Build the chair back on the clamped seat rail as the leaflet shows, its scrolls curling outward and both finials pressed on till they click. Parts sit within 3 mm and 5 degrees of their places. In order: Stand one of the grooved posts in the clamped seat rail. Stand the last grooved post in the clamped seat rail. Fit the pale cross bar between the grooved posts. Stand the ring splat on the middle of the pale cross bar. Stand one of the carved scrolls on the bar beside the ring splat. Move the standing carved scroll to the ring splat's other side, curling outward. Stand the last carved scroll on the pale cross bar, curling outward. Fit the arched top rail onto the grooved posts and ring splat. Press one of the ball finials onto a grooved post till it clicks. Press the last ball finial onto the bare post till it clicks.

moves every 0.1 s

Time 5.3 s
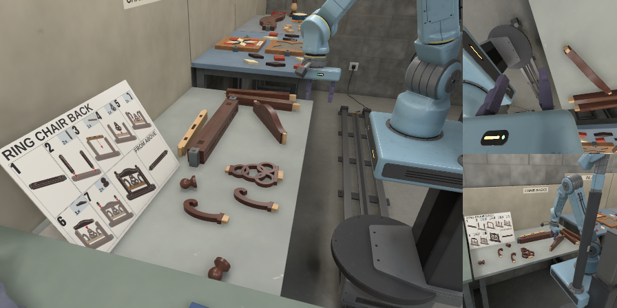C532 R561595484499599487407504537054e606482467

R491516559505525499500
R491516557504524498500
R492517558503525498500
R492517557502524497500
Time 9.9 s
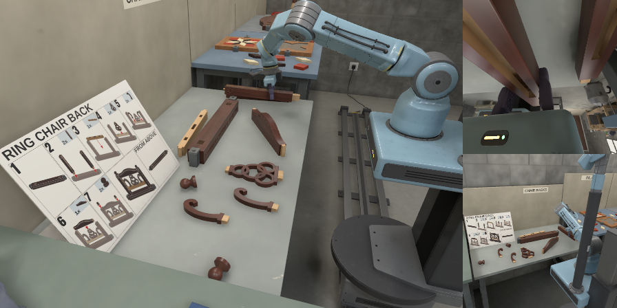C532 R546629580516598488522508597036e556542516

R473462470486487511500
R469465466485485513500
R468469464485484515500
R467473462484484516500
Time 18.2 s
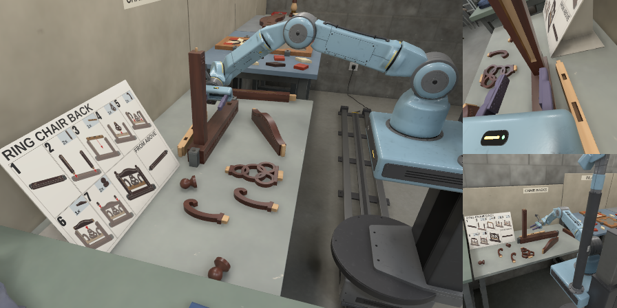C532 R478608501472527408405505530054e556551521

R522496555509507491500
R524499554512509489500
R525502552515512486500
R525504549517514484500
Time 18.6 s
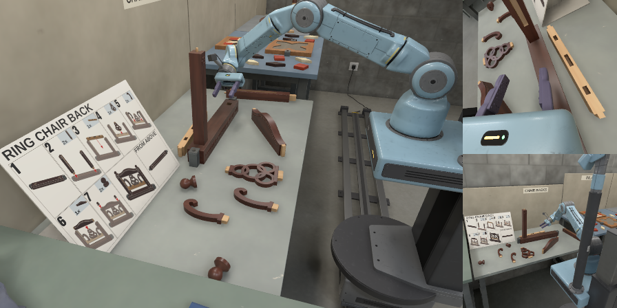C532 R488608524466549420412514546054e562540526

R525506546518516484500
R525508544518517483500e505475484
R526509543518519483500e501480480
R525510543517520483500
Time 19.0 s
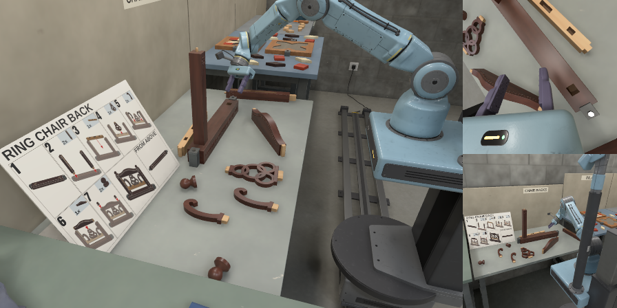C532 R499612543463576447432517571054e564529521

R526511544516521483500
R527511546515522484500
R527511547513522484500
R528511548512521483500
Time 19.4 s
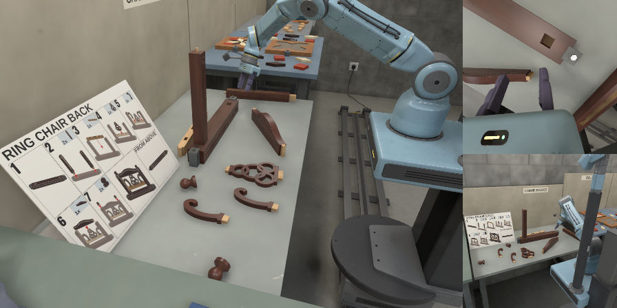C532 R510615561470591472459514590054e563527516

R528512548511520482500
R529510548511520482500
R531510549511519482500
R532508548511517482500
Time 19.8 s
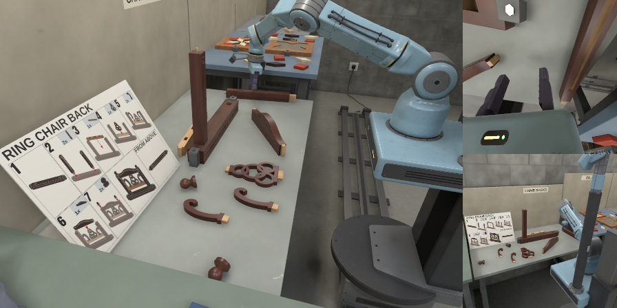C532 R524620585494600496493503600054e559536518

R532508546511516481500
R531509544511515482500
R527512537509512485500
R523513530508509489500
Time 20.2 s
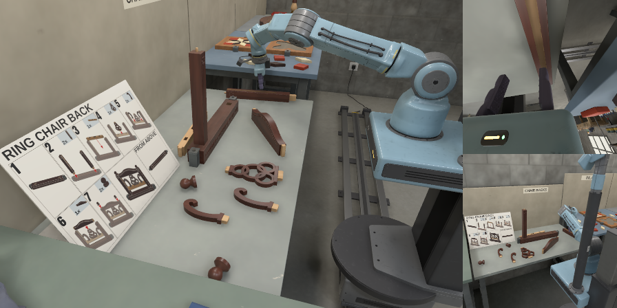C532 R537624603519598510513488598054e558550525

R515514519505505493500
R509513511503502496500
R505510505
R502506502
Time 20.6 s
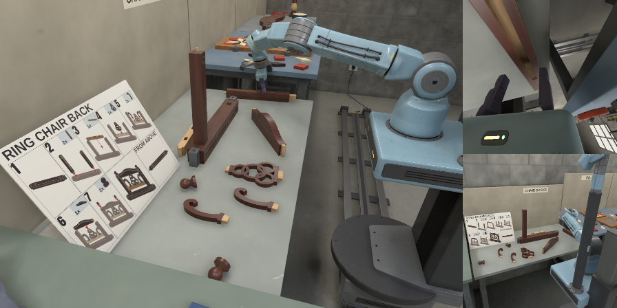C532 R541629608524596513515483597054e558557528

hold
R500501500
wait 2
R500501500
R502507499e498505498
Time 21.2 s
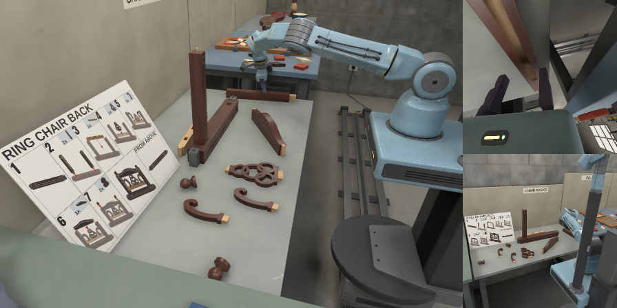C532 R541630608524596513515483597054e558557528

R505515499500501501500e497509498
R506521501
R506521502
R505518501
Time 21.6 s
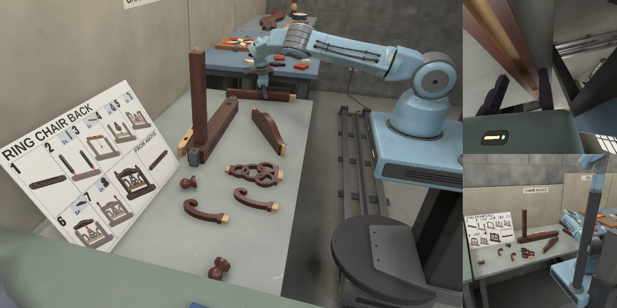C532 R543638608523596513516483597054e557562529

R503512499
R501507499
hold
hold
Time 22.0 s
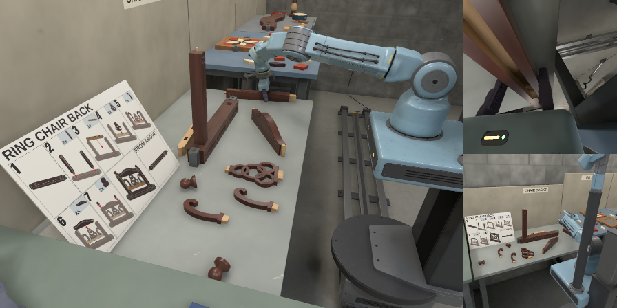C532 R544641608523596513516483597054e557564529

hold
R500501500500500500460
R500500500500500500460
R500500500500500500460
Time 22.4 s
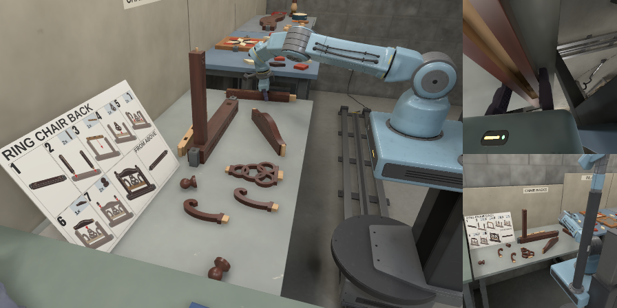C532 R544641608523596513516483597043e557564529

R500500500500500500460
R500501501501500500490
R500501501501500500490
R500499500501500500490
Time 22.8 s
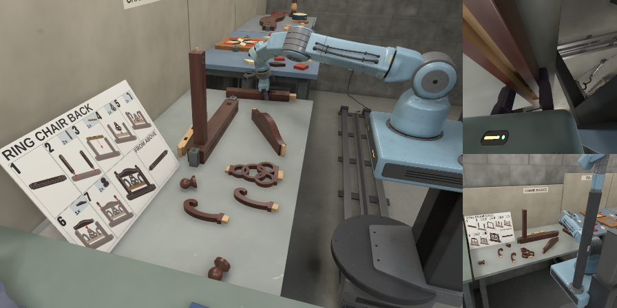C532 R544641607523596513516483597036e557563529

R500492500500499499500
R499481499500498499500
R496468495500495498500
R493460490499490496500
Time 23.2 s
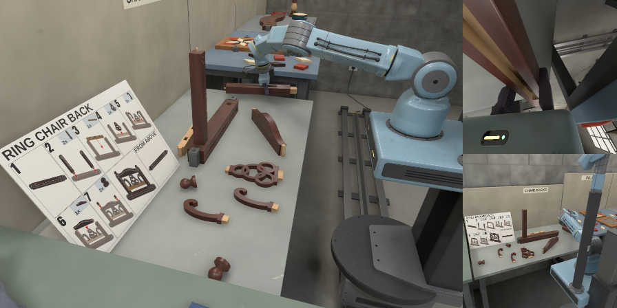C532 R543631606525596514509483598036e557559527

R488456484498484494500
R486455480497479492500
R484459477496476490500
R483465478496474489500
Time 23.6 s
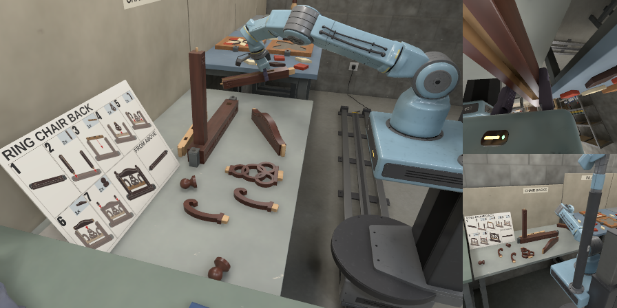C532 R537613597532593520475488596036e556547518

R482469478495472488500
R483473479494471488500
R483478481494471488500
R483481482494471487500
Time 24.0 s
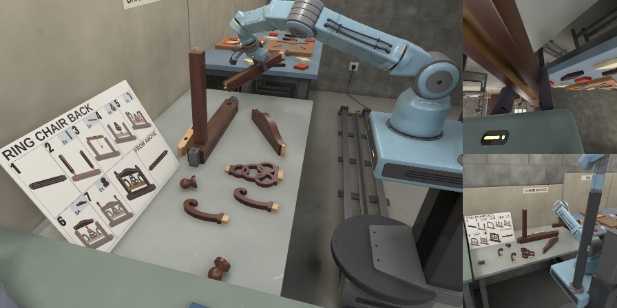C532 R529603589538588528436504576036e555540510

R484484483493471486500
R485486485493472486500
R487489487493473487500
R487491489493472487500
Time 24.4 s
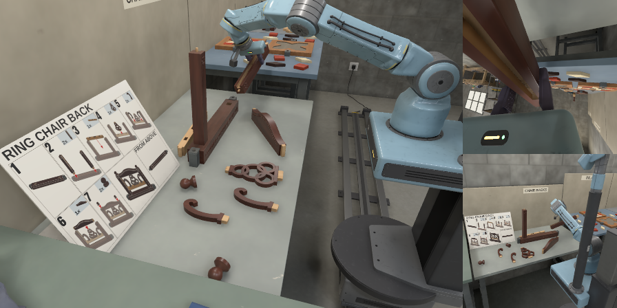C532 R523597582542583537413526541036e555538505

R487493490492472486500
R488495491492473485500
R489496492493473485500
R489497492493473484500
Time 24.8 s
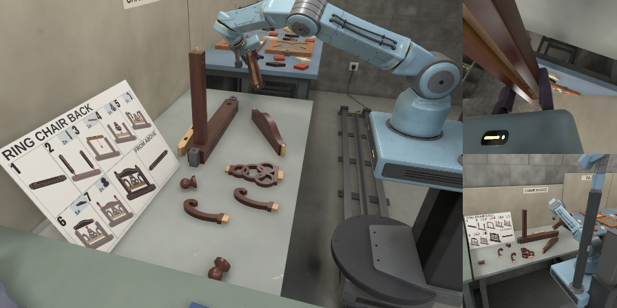C532 R519595579543579544411546505036e555537502

R489499493493473483500
R489500494493473483500
R490500495493474483500
R490499495493474482500e497505492
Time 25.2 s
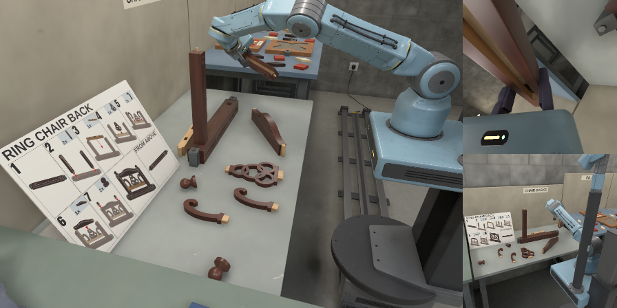C532 R513595576542572555436567461036e554537499

R490501495494475480500e497507491
R490501495495475480500e497505492
R491501495494476480500
R492500495494477479500
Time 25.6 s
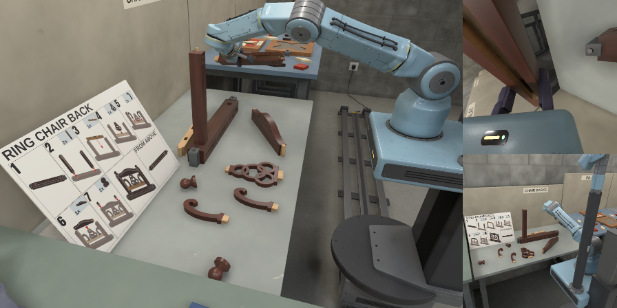C532 R510596574540566564471575441036e553539496

R491501495495476477500
R490500495496477477500
R491500494497478477500
R491499494497479476500
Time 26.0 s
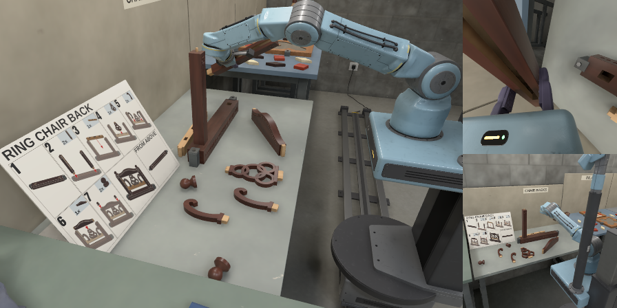C532 R505596572537555575526571435036e552541492

R491498493498480475500
R491497493498480474500
R492496492499481473500
R492495492500483473500
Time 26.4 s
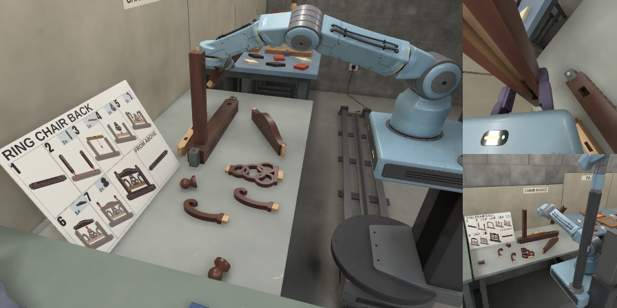C532 R501595569533543584569550447036e550544488

R491495490500484473500
R491494490501485472500
R491495489502486471500
R492497489502488473500
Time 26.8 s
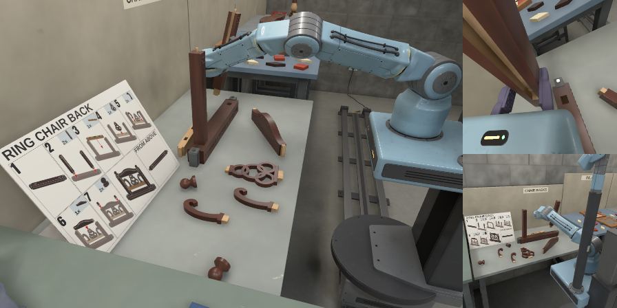C532 R498593564529528592593515466036e549547482

R493500491502491480500
R496504494502495487500
R498505498501498494500
R499504499
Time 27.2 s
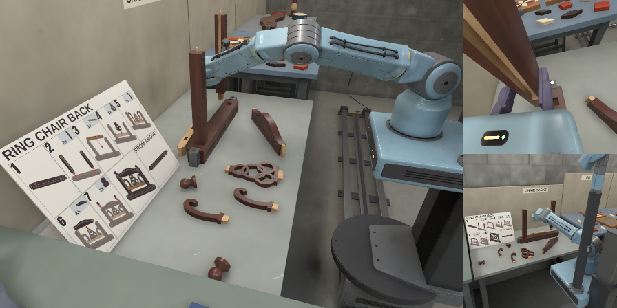C532 R496594562527521594596500473036e549551479

R500502500500500500500
R500502500
hold
hold
hold
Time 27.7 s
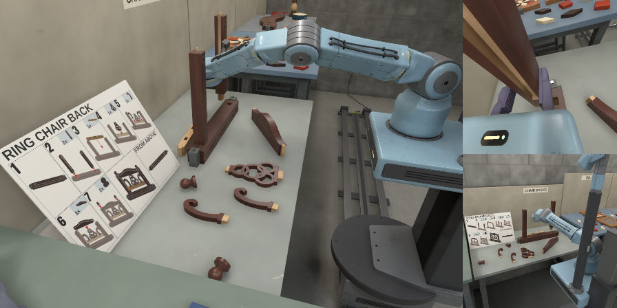C532 R496595562527521594596500473036e548552479

R507500499
R513501497500499500500
R517502496
R517503496
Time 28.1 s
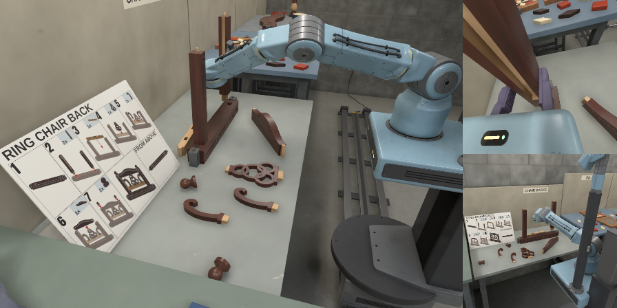C532 R501596561526521594596499474036e550548476

R513505497501500500500
R506506499
R502505500
hold
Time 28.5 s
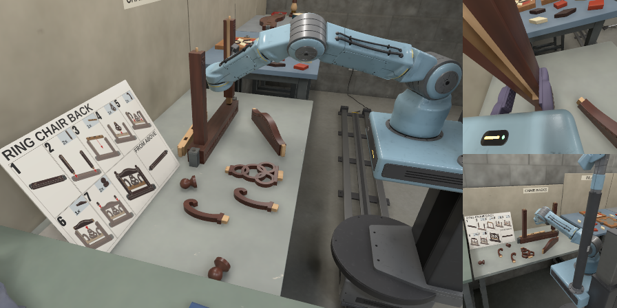C532 R504598561526520594596500474036e550547474

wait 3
R500500500
R500501500
R500503500
R500505500
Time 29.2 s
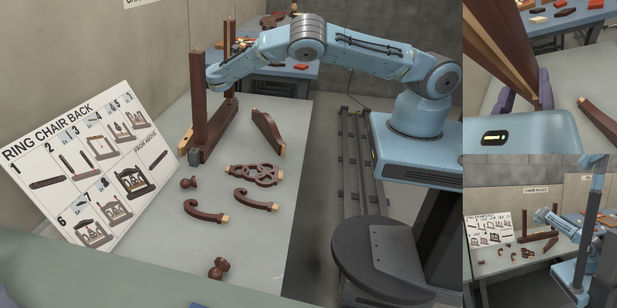C532 R504599561526520594596500473036e550547474

R500505500
R500505500
R500505500
R500505500
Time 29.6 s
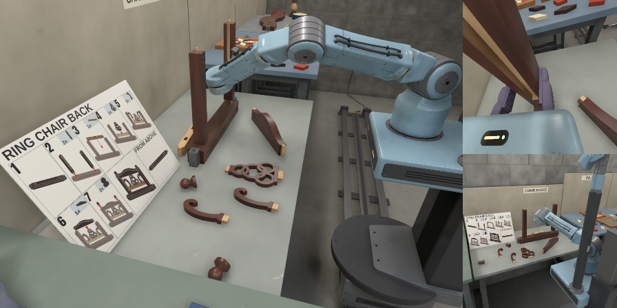C532 R504601561526520594596500473036e549549474

R500504500
R500504500
R500504500
R500505500
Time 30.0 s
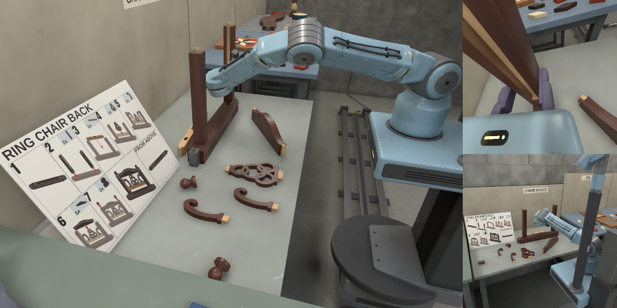C532 R504603561526520594596500473036e549550474

R500505500
R500505500
R500504499
R500504500
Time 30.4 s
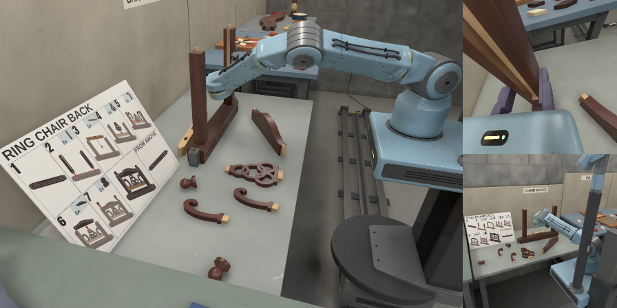C532 R504606561526520594596500473036e549552474

R500504500
R500504500
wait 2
R500500500
hold
